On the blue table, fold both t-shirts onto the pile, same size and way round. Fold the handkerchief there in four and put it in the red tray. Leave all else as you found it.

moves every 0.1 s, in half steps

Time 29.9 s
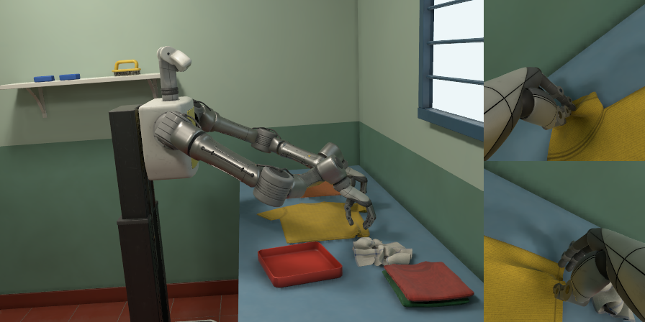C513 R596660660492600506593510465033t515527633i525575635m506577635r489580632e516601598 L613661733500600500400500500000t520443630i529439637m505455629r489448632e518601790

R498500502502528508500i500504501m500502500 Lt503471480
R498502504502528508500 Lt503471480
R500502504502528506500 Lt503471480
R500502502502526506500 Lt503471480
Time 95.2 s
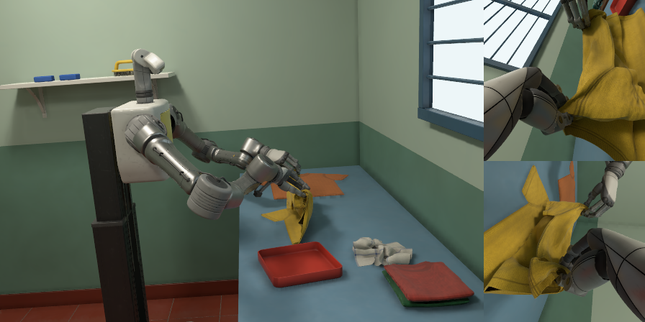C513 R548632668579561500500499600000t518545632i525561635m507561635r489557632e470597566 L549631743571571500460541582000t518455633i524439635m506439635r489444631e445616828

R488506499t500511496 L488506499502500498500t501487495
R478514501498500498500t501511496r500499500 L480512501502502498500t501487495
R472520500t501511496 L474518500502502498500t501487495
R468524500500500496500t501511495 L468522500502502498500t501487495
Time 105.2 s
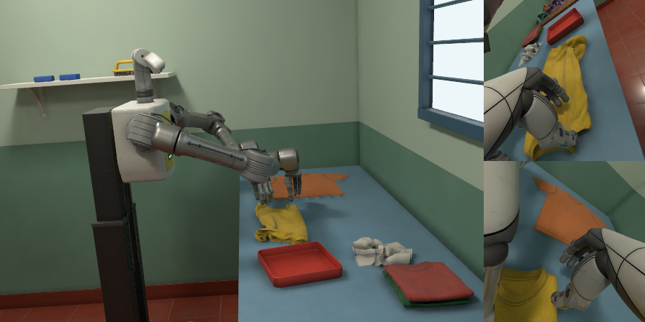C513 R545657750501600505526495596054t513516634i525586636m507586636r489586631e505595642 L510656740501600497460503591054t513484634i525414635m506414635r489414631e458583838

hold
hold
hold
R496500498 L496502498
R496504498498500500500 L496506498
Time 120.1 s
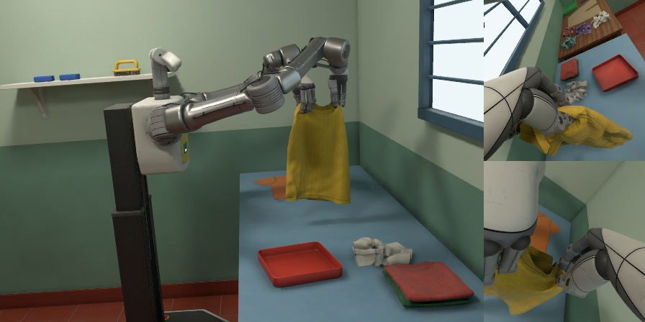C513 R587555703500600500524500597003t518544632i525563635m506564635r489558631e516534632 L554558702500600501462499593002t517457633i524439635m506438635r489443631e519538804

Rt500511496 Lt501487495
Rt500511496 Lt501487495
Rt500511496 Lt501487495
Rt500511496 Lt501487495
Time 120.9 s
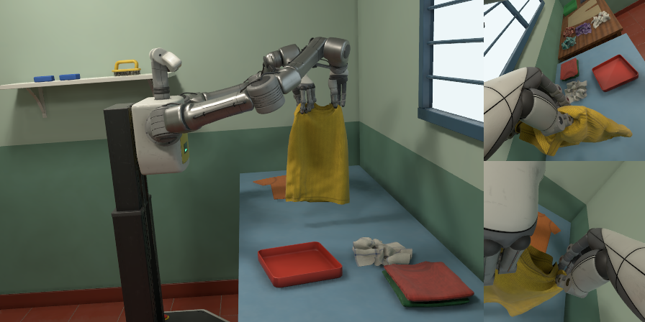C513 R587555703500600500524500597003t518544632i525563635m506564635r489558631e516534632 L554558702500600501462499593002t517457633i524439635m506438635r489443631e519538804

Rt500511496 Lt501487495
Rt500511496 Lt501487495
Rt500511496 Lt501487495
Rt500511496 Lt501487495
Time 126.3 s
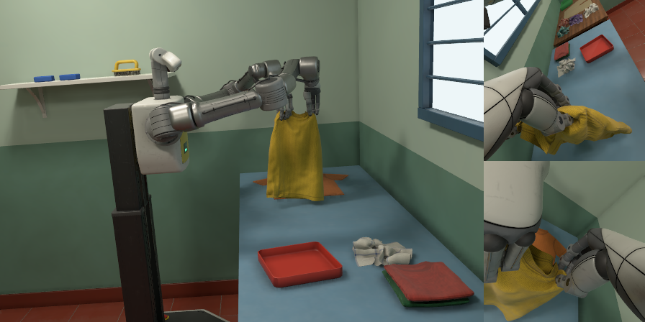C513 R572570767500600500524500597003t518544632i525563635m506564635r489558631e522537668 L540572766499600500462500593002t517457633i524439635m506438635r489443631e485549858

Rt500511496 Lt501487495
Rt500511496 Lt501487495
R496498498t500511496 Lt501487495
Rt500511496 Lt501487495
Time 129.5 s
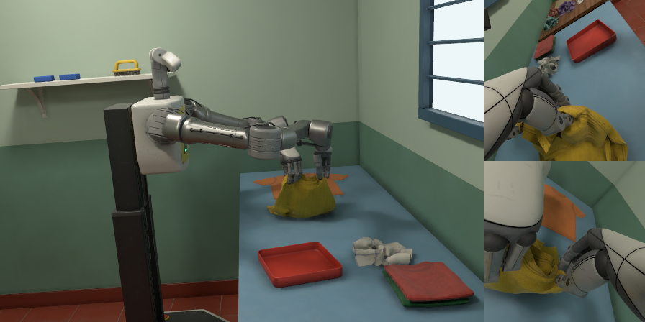C513 R571629711499600500524500597003t518544632i525563635m506564635r489558631e511571618 L540630710500600500462500593002t517457633i524439635m506438635r489443631e509592818

R497540454t500511496e485516479 L497538454t501487495
R497540454t500511496 L497538454t501487495
R497538454t500511496 L497538456t501487495
R497538454t500511496 L497538456t501487495
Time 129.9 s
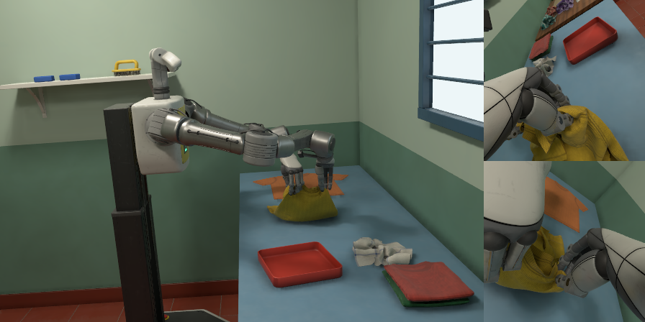C513 R571638700499600500524500597003t518544632i525563635m506564635r489558631e508575613 L540638700500600500462500593002t517457633i524439635m506438635r489443631e510599809

R497538454t500511496 L497538454t501487495
R497540454t500511496 L497538452t501487495
R497540454t500511496 L497538454t501487495
R497538454t500511496 L497536454t501487495
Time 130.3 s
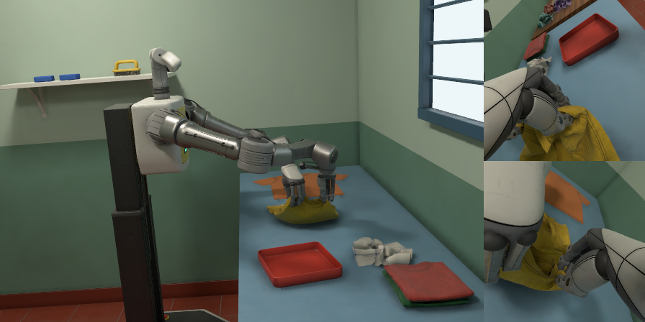C513 R571647690499600500524500597003t518544632i525563635m506564635r489558631e503579608 L540647690500600500462500593002t517457633i524439635m506438635r489443631e510604799

R497538454t500511496 L497536454t501487495
R497536456t500511496 L497538454t501487495
R497538454t500511496e488514491 L499536454t501487495
R499536454t500511496e488512491 L497536454t501487495
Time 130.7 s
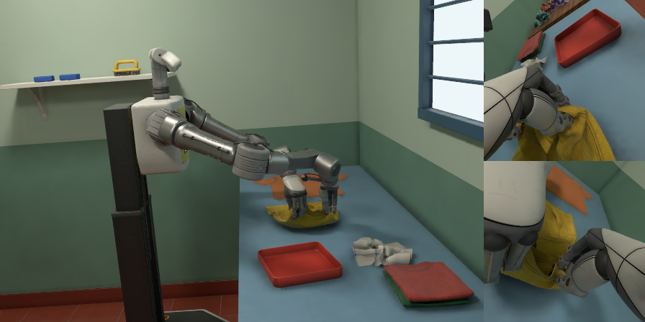C513 R571655680499600500524500597003t518544632i525563635m506564635r489558631e500582605 L540655679500600500462500593002t517457633i524439635m506438635r489443631e509609788

R499534456t500511496 L497534458t501487495
R496530462t500511496 L496530462t501487495
R496524470t500511496 L498522470t501487495
R497516480t500511496 L497516480t501487495
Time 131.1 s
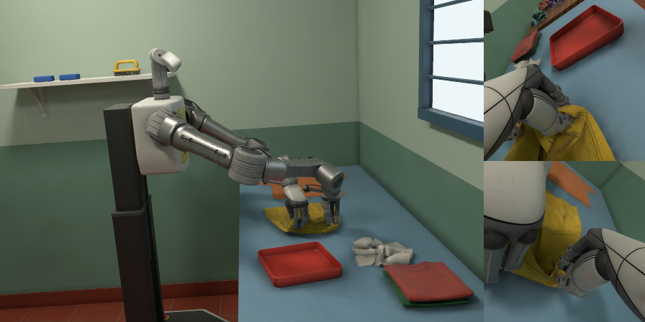C513 R571662671499600500524500597003t518544632i525563635m506564635r489558631e497585602 L540662671500600500462500593002t517457633i524439635m506438635r489443631e507612780

R499508490t500511496 L499508490t501487495
Rt500511496 Lt501487495
Rt500511496 L498498502t501487495
Rt500511496 Lt501487495
Rt500511496 Lt501487495
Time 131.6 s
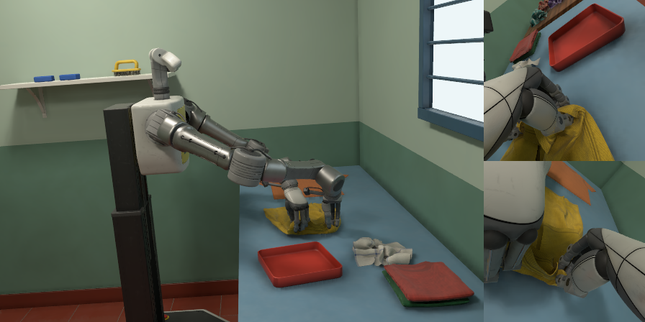C513 R571664670499600500524500597003t518544632i525563635m506564635r489558631e497586602 L540664669500600500462500593002t517457633i524439635m506438635r489443631e507612778

Rt500511496 Lt501487495
Rt500511496 Lt501487495
R498498504t500511496 L500498504t501487495
R500498506t500511496 Lt501487495
Rt500511496 Lt501487495
R498498502t500511496 L498498504t501487495
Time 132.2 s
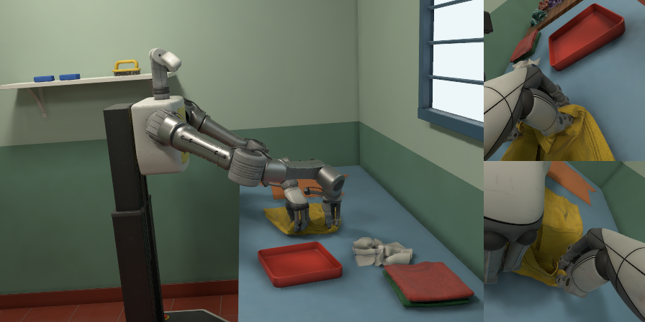C513 R572664670499600500524500597003t518544632i525563635m506564635r489558631e497586603 L540664669500600500462500593002t517457633i524439635m506438635r489443631e507612778

Rt500511496 Lt501487495
Rt500511496 L498498502t501487495
Rt500510496 Lt501487495
Rt500505498i499496499m500499499r500504501 Lt500493497i500504498m500501499r500496501
R498498500t498491501i499507500m500508500r499514501 L498498500t498507500i500493500m501491500r500486501
Rt496480502i499516501m500515501r500520500 L498498498t497520501i501483500m501483501r500481500
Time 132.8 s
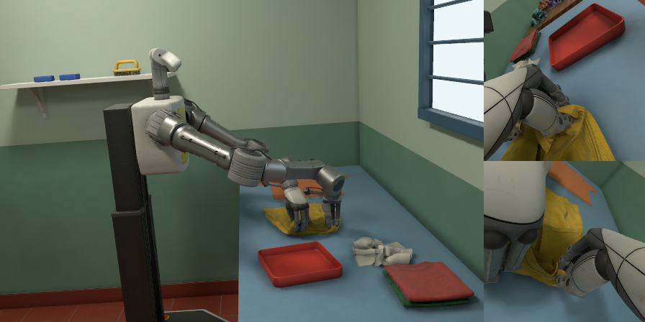C513 R571664670499600500524500597006t517542633i525564635m506565635r489563632e497586603 L540664669500600500462500593004t517457633i525438635m506436635r489438632e507612778

R496498498t496478502i500517501m500516501r500514499 L498498498t496523501i500481500m500483500r500486499
R496498498i500513500r500511499 L498498498m500489500r500489499
R498496498t499493500i500505500 Lt499507500r500493500e504492496
Ri500501500 L498496500i500499500
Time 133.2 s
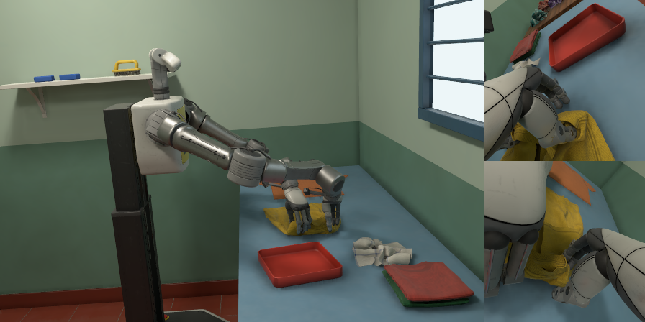C513 R571664669499600500524500597044t514521634i525581635m506581636r489580631e496586602 L540664669500600500462500593044t514479634i525419635m507419635r489421631e507612778

R498498500i500499500 L498496500
R498498500 L496498498
R498498498
L498498498
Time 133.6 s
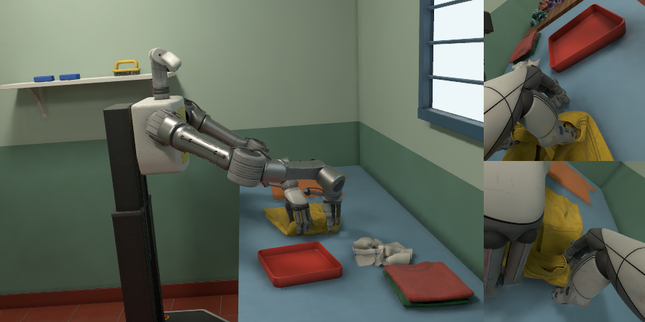C513 R571664669499600500524500597044t514521634i525581635m506581636r489581631e496586602 L540664668500600500462500593044t514479634i525419635m507419635r489419631e507611777

R496496498
R498482496500502498500 L498482498500496500500
R498462494500506498500 L496462496500492500500
R498440494500510500500 L496442494500488500500
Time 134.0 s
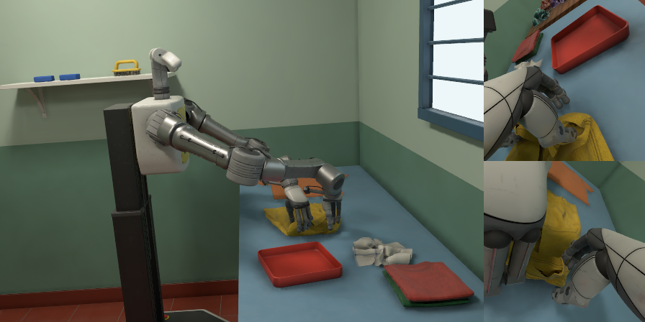C513 R572660667500600500526500597044t514521634i525581635m506581636r489581631e495584600 L540660667500600500460500592044t514479634i525419635m507419635r489419631e508611776

R500428496500510500500e497458484 L496430498500486500500
R502438500500512500500 L498436506500486498500
R504456502500516500500 L499452518500486500500
R506470504500518500500 L502466534500486500500
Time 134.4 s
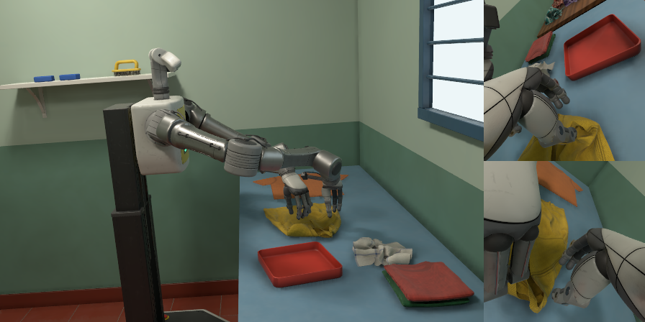C513 R572648667500600500535500594044t514521634i525581635m506581636r489581631e494576597 L540648668500600500450500587044t514479634i525419635m507419635r489419631e510608777

R508472504500518500500 L503470548500486500500
R508474504500518500500 L502472562500486500500
R508476506500516498500 L504474572500488500500
R510480507500516498500 L505476580500488500500
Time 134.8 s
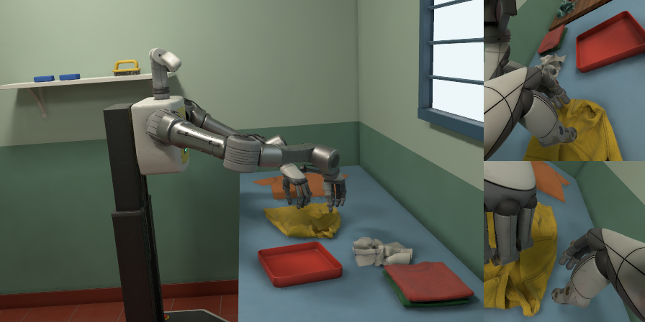C513 R574643667500600500547500588044t514521634i525581635m506581636r489581631e494574596 L541642680501600499442501581044t514479634i525419635m507419635r489419631e510608787

R510482507500518500500 L505480586502486500500e498492570
R510484509500518500500 L507484589502486500500
R508486508500516500500 L507486587502488500500
R506490508500516500500 L507490583500488502500
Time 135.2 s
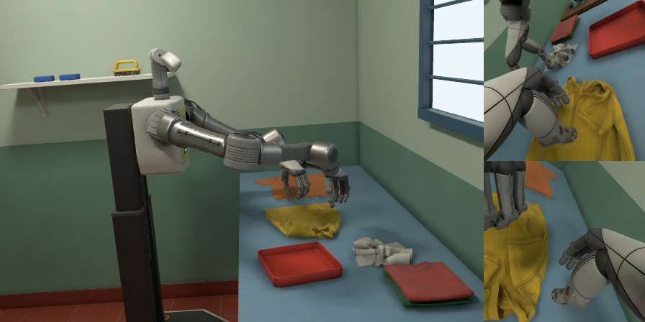C513 R577640669500600500558500582044t514521634i525581635m506581636r489581631e494573596 L542639698501600500434501575044t514479634i525419635m507419635r489419631e508607803

R506490508498518500500 L507494579500486502500
R504492508500518500500 L508496573502484500500
R503492510500520498500 L510498569502484500500
R501492510500520498500 L514498565500484500500
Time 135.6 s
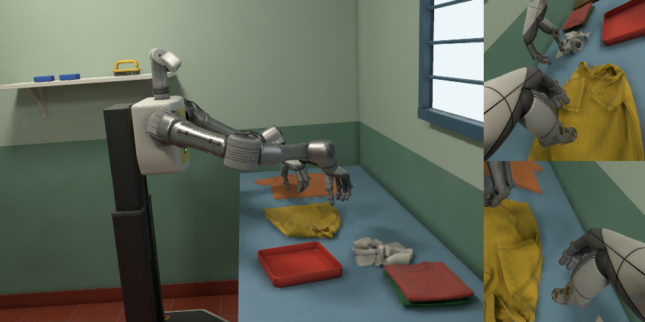C513 R578639670500600500568500573044t514521634i525581635m506581636r489581631e494573596 L544638713500600500426500568044t514479634i525419635m507419635r489419631e503608815

R501492512500520500500e508504508 L518500565500484500500
R503494514500520500500 L522498563500484500500
R503494514500520500500 L524498564502484500500
R501496514500518500500 L526500564502484500500
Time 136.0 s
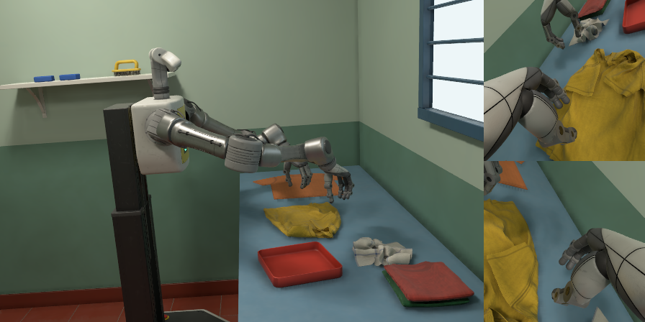C513 R579638673500600500579500562044t514521634i525581635m506581636r489581631e495575597 L549638727500600500419500558044t514479634i525419635m507419635r489419631e499607824

R503494516500518498500 L528500564500484500500
R501494518498520498500 L530500562500484500500
R501494518498520500500 L534498562500482500500e488486531
R501496518500520500500 L536500562500482500500e490486529
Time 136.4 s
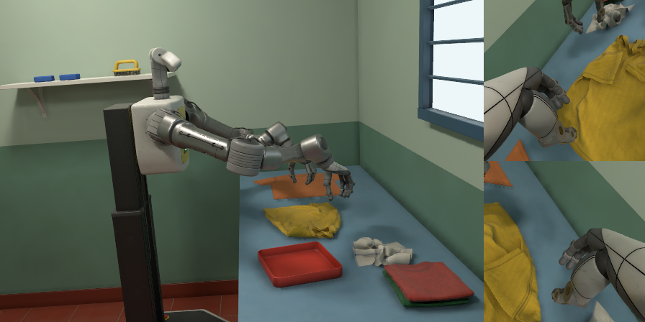C513 R580637676500600500587500550044t514521634i525581635m506581636r489581631e496578599 L555638740500600500412500548044t514479634i525419635m507419635r489419631e495605831

R499498520500520500500 L536502560500484498500
R499498518500518500500 L535502556502486498500
R499496516500516500500 L531500550502486500500
R497498514500512500500 L526500540500488500500
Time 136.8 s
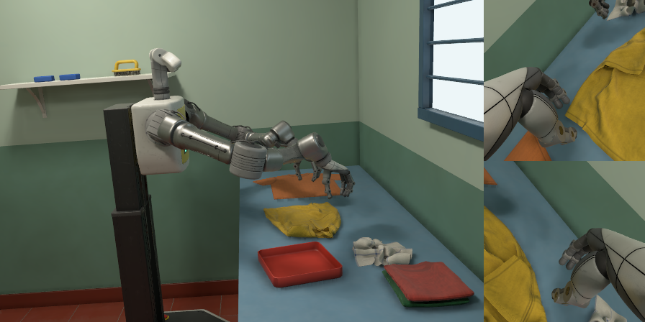C513 R580637680500600500593500538044t514521634i525581635m506581636r489581631e498581602 L563639752500600500407500538044t514479634i525419635m507419635r489419631e493603836

R497498510500508498500 L516500527
L507500514500496498500
L502498504
hold
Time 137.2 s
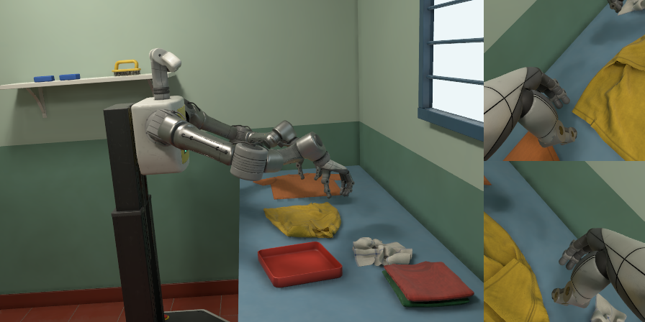C513 R580637681501600500594499534044t514521634i525581635m506581636r489581631e499582603 L566639756500600500406501534044t514479634i525419635m507419635r489419631e492603838

hold
hold
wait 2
L496498498
hold
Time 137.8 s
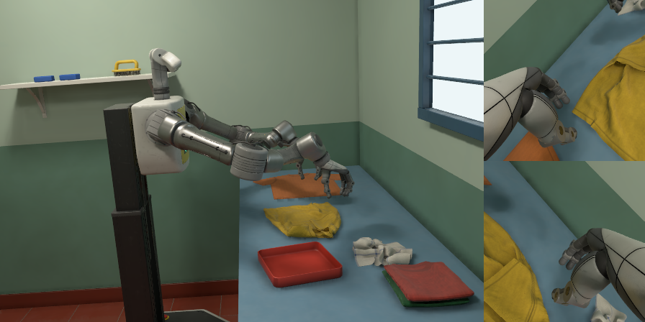C513 R580637681501600500594499535044t514521634i525581635m506581636r489581631e499582603 L566639756501600500406501534044t514479634i525419635m507419635r489419631e492603838

hold
hold
R492498502500498500500t500501500m500499500r500498500 L490500501t500497500i500502500m500502500r500503500
R486500503500492500500t500506499i500498500m500498499 L478500501500498500500t500498500i500500501m500499500r500504500
R476502503500488500500t500502500i500499500r500499500 L464502498500496500500t500494499i500502500m500501500
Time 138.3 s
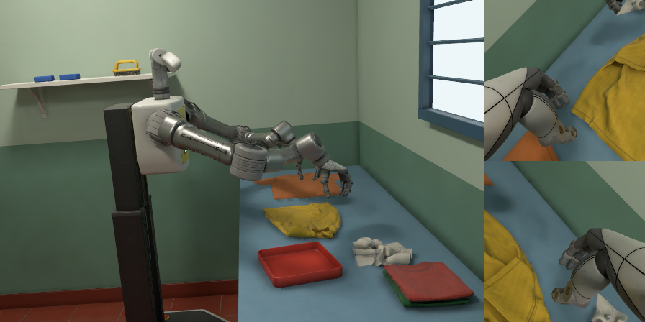C513 R579637681501600500593499537042t514522634i525580635m506580636r489580631e498582602 L564639756501600500406501534041t514477634i525420635m507420635r489421631e491604838

R470504502500484500500t500504500i500498500 L454504497500496500500t500499500i500501500r500501500
R464506502500478502500t500499500m500499500 L444506495500496498500m500500501
R460508504500476502500t500499500 L438508494500494498500t500495499i500504499m500501500
R458510505500476500500e489488485 L436512492500494498500t500500501i500501500m500501500
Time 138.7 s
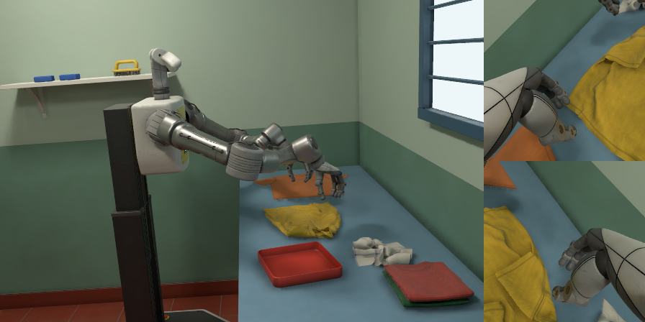C513 R572638682500600500587500550039t514524634i525578635m506579635r489580631e495581599 L553641755502600500405502530039t514475634i525422635m507420635r489423631e486608840

R457512507500476500500e491488487 L438514490500494500500t500501500m500501500
R459514508500474502500e491494489 L439514488500494500500t500495500i500502500m500503500
R459514508500474502500e491494489 L441516488500494500500t500501500i500500501m500501500
R459514508500476500500 L441516486500494500500t500498500i500501500
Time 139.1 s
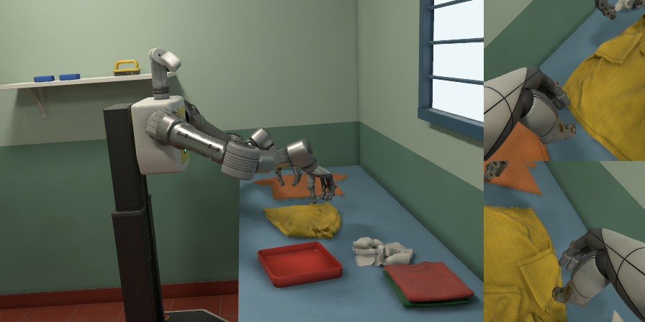C513 R564642683500600500576500565039t514523634i525578635m506579635r489580631e492579596 L540644752503600500403503526033t515472634i525424635m507422635r489422631e481614839

R461514508500476500500 L443516487500494498500t499503500m500501500e483526491
R461516510500476502500 L443518485500494498500e483528489
R461518512500478502500 L443522483500492500500
R461520512500478500500 L445526481500492500500
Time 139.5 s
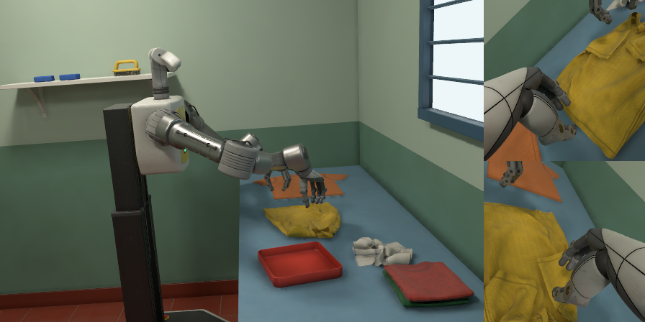C513 R556645685500600499563501577039t514523634i525578635m506579635r489580631e491578594 L528648749504600499402504521035t514475634i525424635m507423635r489422631e477621837

R463522512500478500500 L447526481500492500500
R465522512502480500500 L451524479500494500500
R469518512502482500500 L459522482500494500500
R477514509500486500500 L469518486500496500500
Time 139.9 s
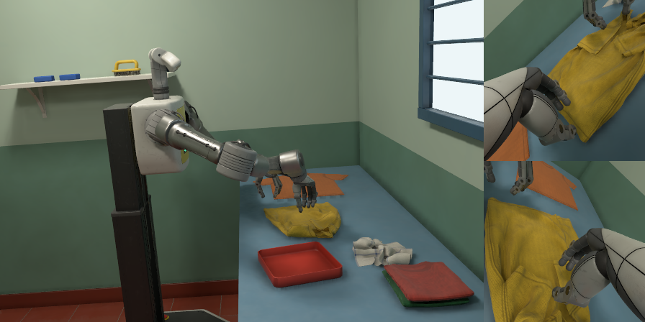C513 R549650687500600500551500586039t514523634i525578635m506579635r489580631e490579593 L519653744505600499401505516035t514475634i525424635m507423635r489422631e472629832

R484510505500490502500 L479514491500496500500
R492504504 L488506497
hold
R498498502 L498498500
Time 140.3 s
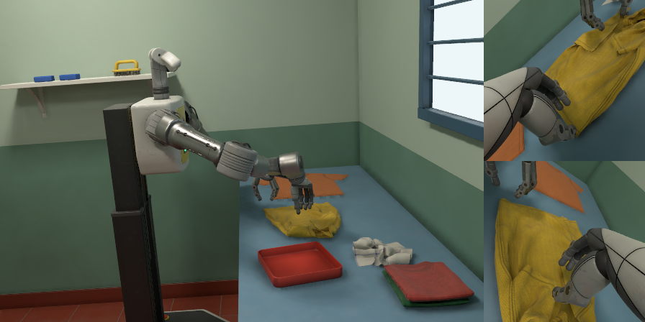C513 R547652688499600500547500588039t514523634i525578635m506579635r489580631e490579593 L516655743505600500401505514035t514475634i525424635m507423635r489422631e470632830

hold
Rt500499500i500501500m500501500r500501500
R498502500 L498502500
R498506500500500498500 L498506502
R498512500t500499500 L498512502e498498504
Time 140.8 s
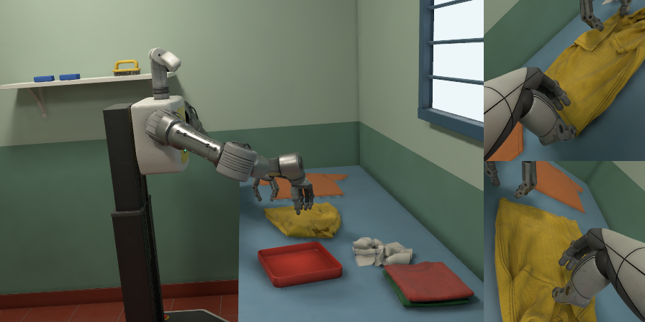C513 R547652688500600500547500588041t514522634i525579635m506579635r489580631e490580593 L516656743505600500401505514035t514475634i525424635m507423635r489422631e470632830

R498518500 L498516500e498500504
R500522500 L498520500500498498500e494504502
R500524500502500498500 L496522500
R500526498 L496522500498498500500
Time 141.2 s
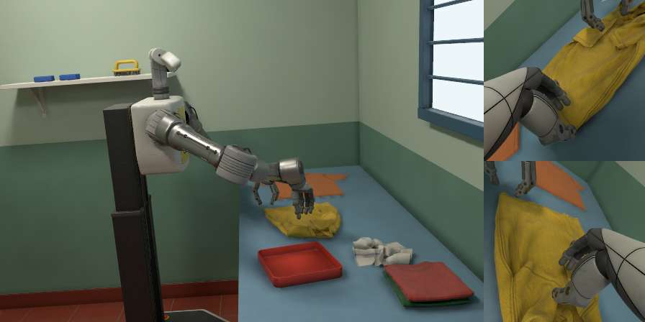C513 R547657687500600501547499588041t514522634i525579635m506580635r489580631e489583594 L516660743505600500401505513035t514475634i525424635m507423635r489422631e468632830

R498528498502500498500 L496524500
R500526498 L498524500500498500500
R500524498502500498500 L498522500
R498524498 L498520500500498500500
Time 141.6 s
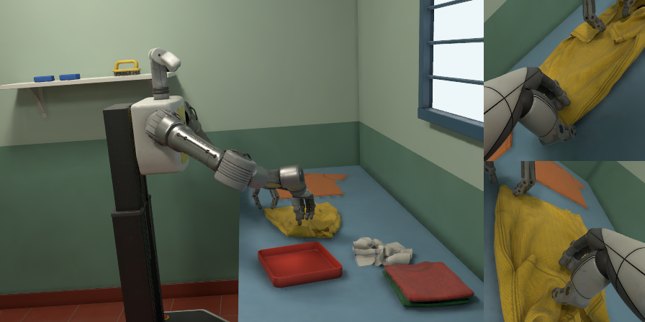C513 R548663687501600502547498588041t514522634i525579635m506580635r489580631e488587594 L516665743505600499401505512035t514475634i525424635m507423635r489422631e466634830

R498520500 L496518500
R500514500500500498500 L498512500
R500510500 L498508502
L498506502500498498500
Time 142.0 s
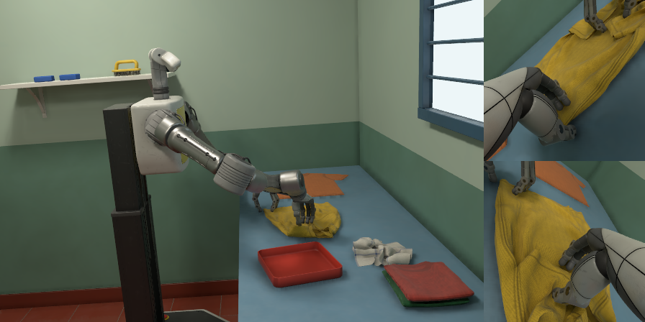C513 R548667687502600503547497588041t514522634i525579635m506580635r489580631e487589595 L515668742505600499401505511036t514475634i525424635m507423635r489422631e464635830

Rt500502500i500499500m500499500r500499500 Lt500499500i500501500m500501500r500502500
R498498500m500499500r500495500 L500504502t500498500r500504500
R496498498t500507499i500496500m500498500r500494500 L502504500500500500500t500493499i500503499m500502499r500506500
Rt500502500i500498500m500498500r500499500 L504504500t501488498i500506499m500503499
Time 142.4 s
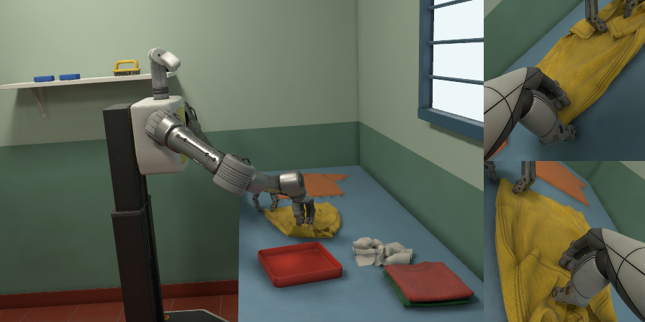C513 R548667686502600503547497588038t514524634i525578635m506579635r489577631e487590595 L516668742505600499401505511035t514476634i525425635m507424635r489426631e464635829

R496498498t501504500i500495500m500496500r500498500 L504504500t501487498
R498498498m500496500r500498500 L504504502t501487497i499506499m500503500
R496498498t500503500i500495500m500496500r500496500 L504502502t500489498i499506499m500504500r500502500
R496498498t500503500i500496500m500496500r500496500 Lt500492498i499506499m500504500r500503500
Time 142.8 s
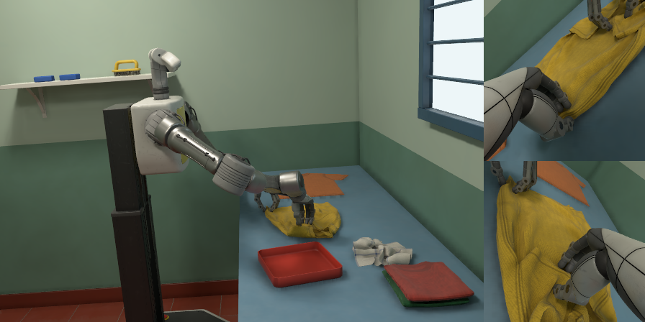C513 R547667686502600503547497588029t515528634i525573635m506574635r489574631e487589594 L517668742505600499401505511014t517460631i524432634m507429634r489429631e465635829

R496498498t500502500i500499500m500499500r500495500 L502500500t499494499i500505499m500503500r500504500e508494502
R496498498t500508498i500496499m500498499r500495500 L502500500t499496499i500504499m500503500r500504500
R496498498t501515496i499492498m500496499r500495500 L502500500t499496499i500504499m500503500r500503500
R496498498t501516496i499491498 L502500500t499496499m500503500r500503500
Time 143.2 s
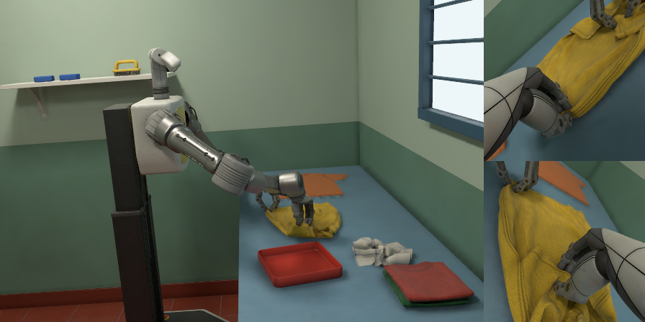C513 R547667685502600503547497588018t516535632i524568634m506571634r489568631e486589594 L518669742506600499401506511004t518455630i524437633m506433633r489434631e466634829

R496498498t500511497m500496499 L502500500t499497499i500503500
R496500498t499506499i500496499m500497500r500498500 L502500502t499497499i500503500m500502500r500502500
R496500498t499504499i500497499m500497499r500497500 L502500502t499496499m500502500r500502500
R496498498t499503499i500496499m500497500 L504500500t499496499i500503499r500502500
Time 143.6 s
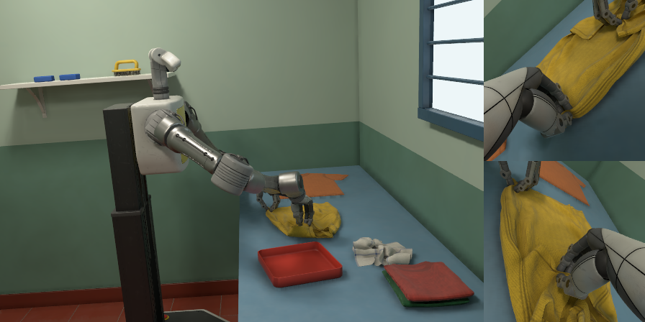C513 R546667684502600503547497588003t518545630i524562633m506567634r489565631e486589593 L518669742506600499401506511001t518454630i524439633m506436633r489436631e466634829

R496498498t499504499m500497500r500497500 Lt499495499m500502501r500502500
Rt499504499 L502500500t499495498i499504499r500502500
R496498498t499505499i499495499m500498500r500498500 L502500500t499495498
Rt499505499m500498500r500498500 Lt499495498i499505499m500501500r500502500
